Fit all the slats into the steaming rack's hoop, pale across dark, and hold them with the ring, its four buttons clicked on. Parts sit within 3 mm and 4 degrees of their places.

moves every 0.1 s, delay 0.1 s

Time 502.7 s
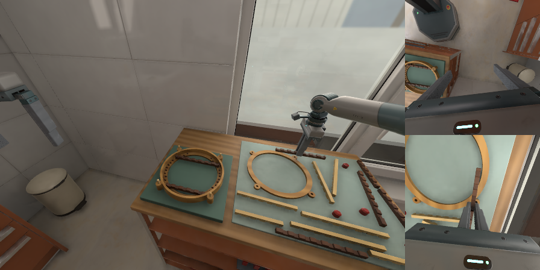C536 R613625380501600500526500596011e644544301 L388561321500600500400500492128e344525255

R429493478e489490511
R430493478e485492516
R430493479e482493519
R431493479e479492521
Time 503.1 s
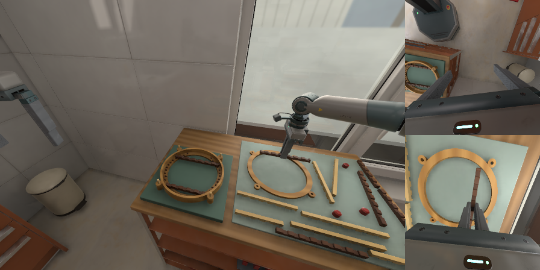C536 R591623373501600500526500596011e640541305 L388561321500600500400500492128e344525255

R431494479e476491523
R431494479
R430494479
R430493479
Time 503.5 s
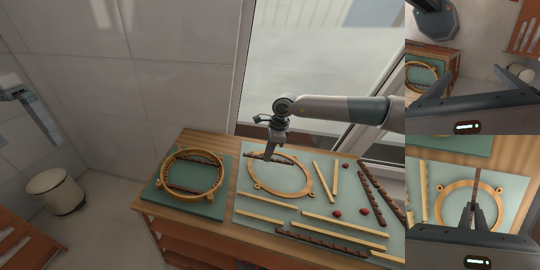C536 R568621367501600500526500596011e632538313 L388561321500600500400500492128e344525255

R431493478e463491528
R431494478e460490528
R431493479e457491528
R431493479e453491528
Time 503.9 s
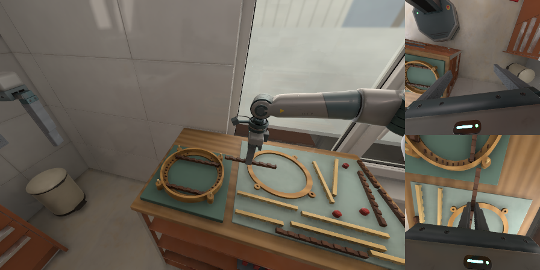C536 R543619359501600500526500596011e620534321 L388561321500600500400500492128e344525255

R431493479e450492527
R431494479e447492526
R432494479e445493524
R432493479e442493522
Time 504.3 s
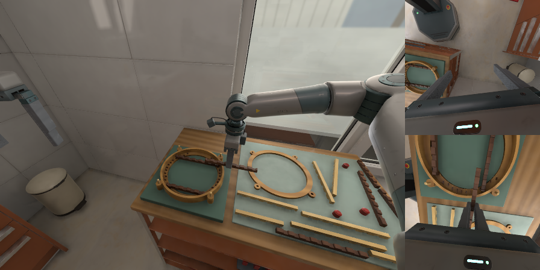C536 R524617353501600500526500596011e603531330 L388561321500600500400500492128e344525255

R432493479500499501500
R431493479
R432495479
R435502479
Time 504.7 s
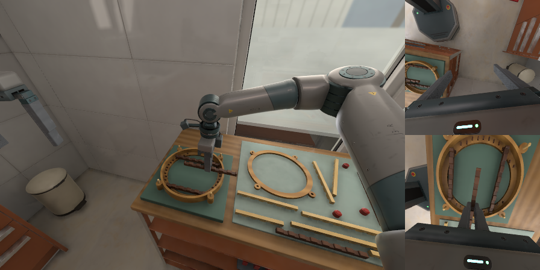C536 R499615346500600500526500597011e584529335 L388561321500600500400500492128e344525255

R441510481
R457517486
R475520492e472511505
R490515496
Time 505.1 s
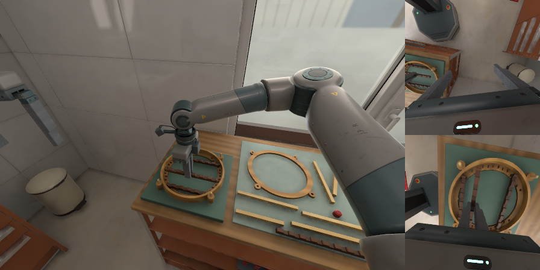C536 R486620342500600500526500597012e569532338 L389561321500600500400500492128e345524255

hold
hold
hold
hold
hold
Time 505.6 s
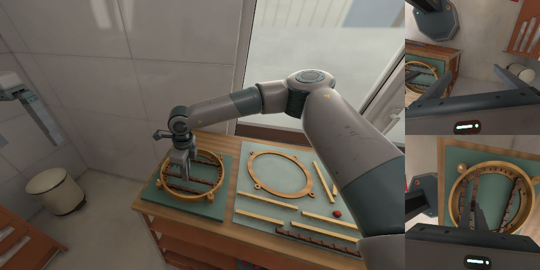C536 R485622342500600500526500597012e567533338 L389561321500600500400500492128e344524255

hold
R502499499
hold
R502499499
hold
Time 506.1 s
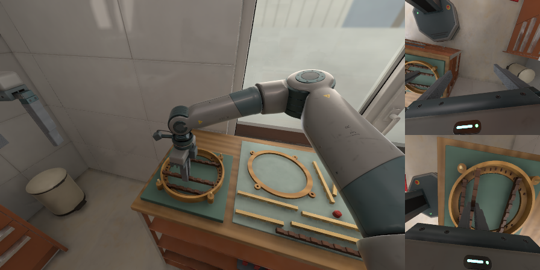C536 R485622342500600500526500597012e568533338 L388561321500600500400500492128e345524255

hold
R501500499
R502501499501500500500
R502503499
R502505499
R501506499
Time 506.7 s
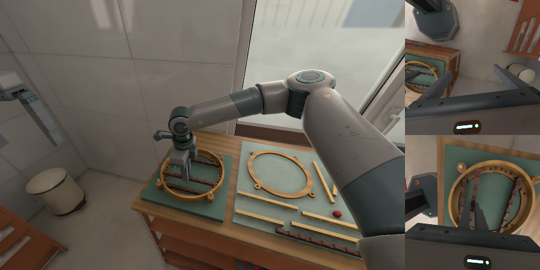C536 R486623342500600500526500597012e568533338 L388561321500600500400500492128e345524255

R501506498
R501506498
R501506498
R501507498
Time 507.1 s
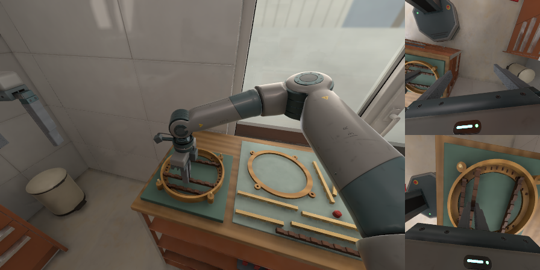C536 R486625341500600500526500597012e568534339 L388561321500600500400500492128e345524255

R501507498
R501507499
R501507499
R500506499
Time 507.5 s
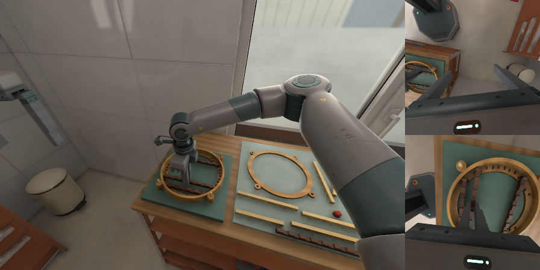C536 R486628341500600500526500597012e567536339 L388561321500600500400500492128e345524255

R500504499
hold
hold
hold
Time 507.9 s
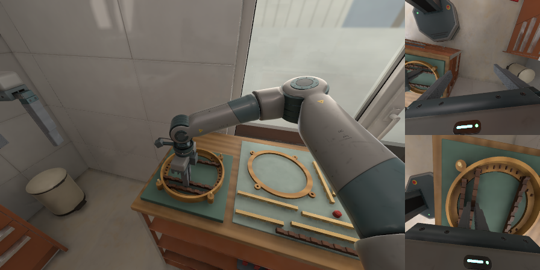C536 R485629341500600500526500597012e567537339 L388561321500600500400500492128e345524255

R501500499500500500510
hold
hold
R501499499
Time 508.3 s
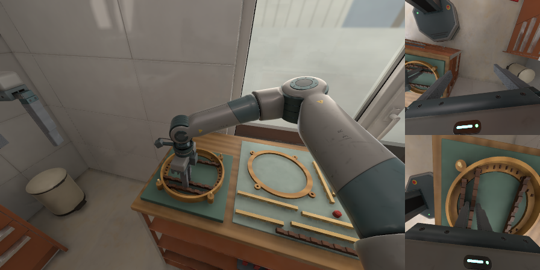C536 R485629341500600500526500597022e567537339 L388561321500600500400500492128e345524255

R501497499
R502486499
R506475499
R524469498500502500500
R544470496500505500500
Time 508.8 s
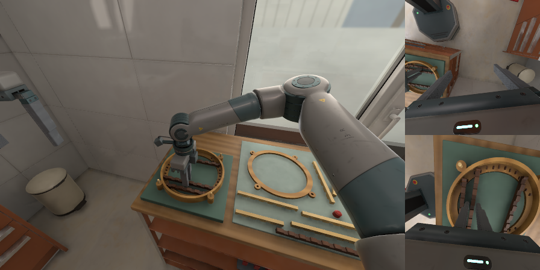C536 R486625341500600500526500597022e570533338 L389561321500600500400500492128e345524255

R562479495500509500500
R571489494500512500500e567489484
R575497494500517500500
R576501493500520500500
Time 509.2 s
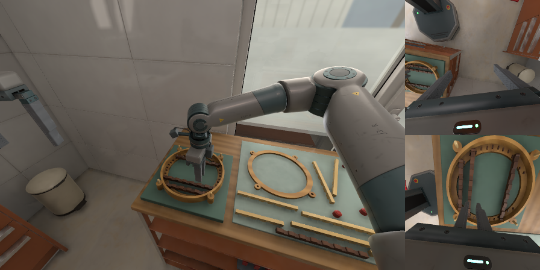C536 R505619340500600501535499594022e590529334 L389561321500600500400500492128e344524255

R576502493499523499500
R576502493499524499500e569501469
R576502493499525499500
R576502493500525500500
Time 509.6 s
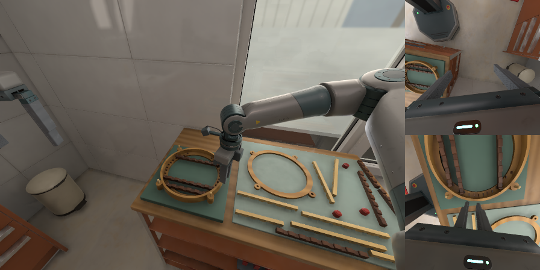C536 R529619339500600500557500582022e613529324 L388561321501600500400500492128e344525255

R576502493500525500500
R576502493500525500500e562508452
R576502493500525499500
R576502493500525499500
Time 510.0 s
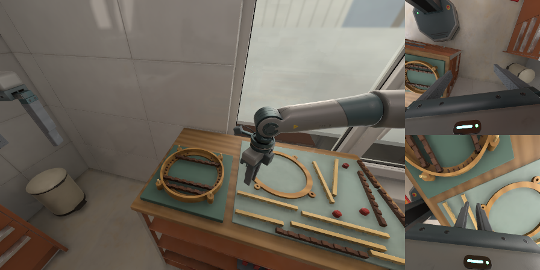C536 R553620337499600500578500563022e635532309 L388561321500600500400500492128e344525255

R576502493500525499500
R576502494500525500500
R577502493499525500500e542518441
R576502493499525499500e538517441
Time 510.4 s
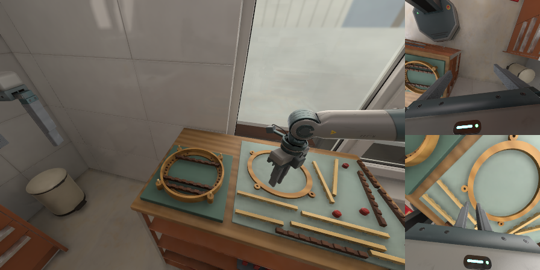C536 R577621336499600501592500539022e652538290 L388561321500600500400500492128e344525255

R576502493500525499500e532517442
R575502493500525499500
R576502493500525499500
R576502493500524499500
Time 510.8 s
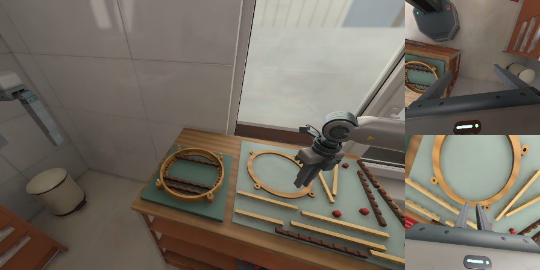C536 R605622334499600500600501508022e662545271 L388561321500600500400500492128e344525256

R576502493500524499500
R575502493500525499500
R575502493500525499500
R576502493500524499500
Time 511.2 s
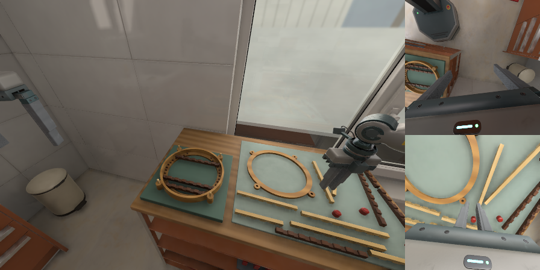C536 R626623333499600500599501484022e667552256 L388561321500600500400500492128e344525256

R576501493500521499500
R575501494500517499500
R573504494500513499500
R569507494500509499500
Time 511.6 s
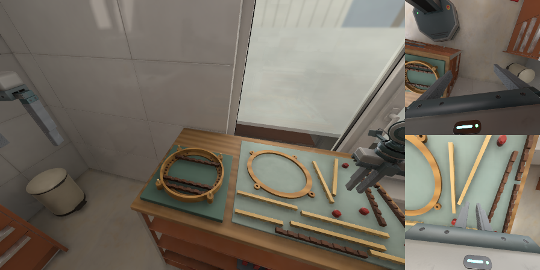C536 R650623331499600500592501462022e668556247 L388561321500600500400500492128e344525256

R552512495
R534515497
R516513499
hold
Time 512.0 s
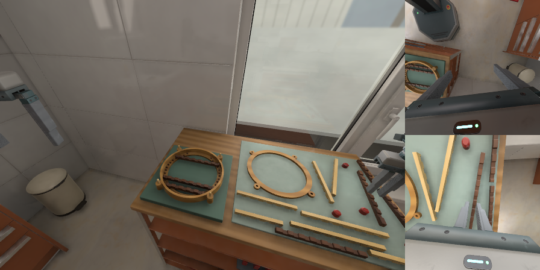C536 R667628330499600500590501456022e668557245 L388561321500600500400500492128e344525256

hold
hold
hold
hold
hold
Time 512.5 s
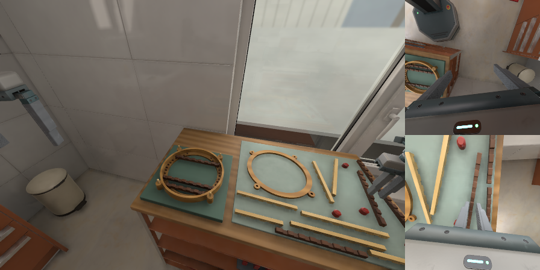C536 R668629330500600500590500456022e668556245 L388561321500600500400500492128e344525256

R498498499
hold
hold
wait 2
R499506501500501500500
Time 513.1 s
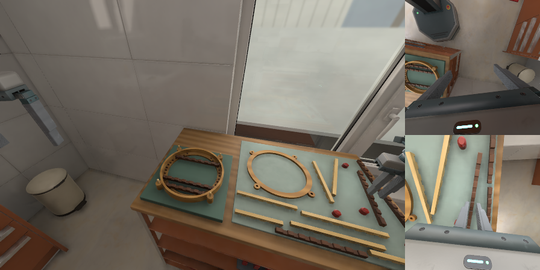C536 R667629330500600500590500456022e668557245 L388561321500600500400500492128e344525256

R499513502
R499517501
R500516500
R500510499
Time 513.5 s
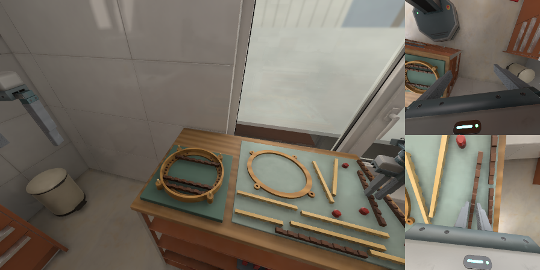C536 R667634331500600500590500456022e668556246 L388561321500600500400500492128e344525256

R500505499
hold
hold
hold
R499499499501500500479
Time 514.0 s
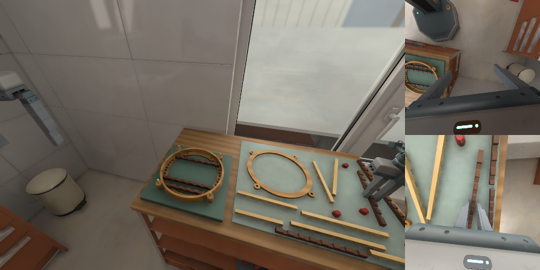C536 R667635331500600500590500456022e668556246 L388561321500600500400500492128e344525256

hold
hold
R500499499500500500500
hold
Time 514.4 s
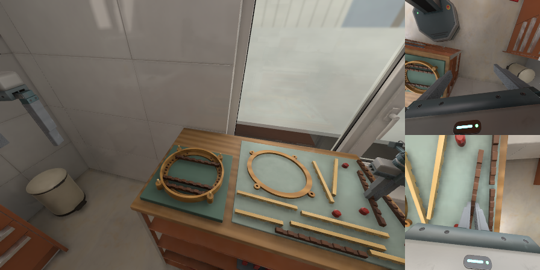C536 R667635331500600500590500456011e668556246 L388561321500600500400500492128e344525256

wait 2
R499486499
R496474500
R480465503500499500500
R461465505500497500500
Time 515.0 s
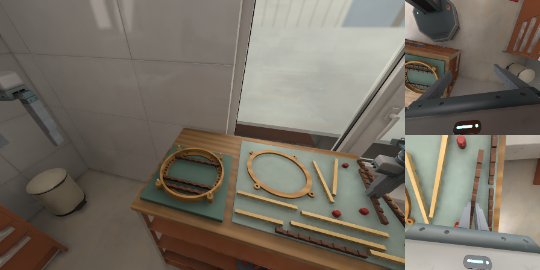C536 R666629331500600500590500456011e668556246 L388561321500600500400500492128e344525256

R443473508500493500500
R432481510500489500500
R427489510500484500500
R426492510500480501500
